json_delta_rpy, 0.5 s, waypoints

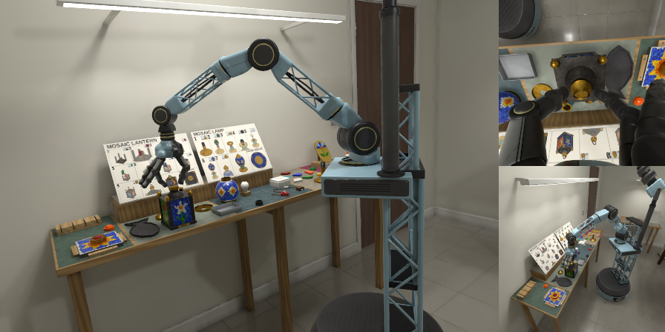R 791 274 192, 2 2 -100, 65 76 3, 45, tips 0 -35 176, 30 120 162, 0 33 178, -30 121 160. Base. Camera -53 1395 502, 39 -90 -20, -92 -38 -9

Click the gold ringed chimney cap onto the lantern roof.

{"arm": {"position": {"x": -7.6, "y": -2.4, "z": 55.2}, "rotation": {"roll": 1.5, "pitch": -4.4, "yaw": -0.1}, "grip": 0.43, "thumb": {"thumb_x": 0.0, "thumb_y": -12.3, "thumb_z": 0.0}, "index": {"index_x": 0.0, "index_y": 5.0, "index_z": -4.0}, "middle": {"middle_x": 0.0, "middle_y": 12.6, "middle_z": 0.2}, "ring": {"ring_x": 0.0, "ring_y": 4.0, "ring_z": -3.0}}}
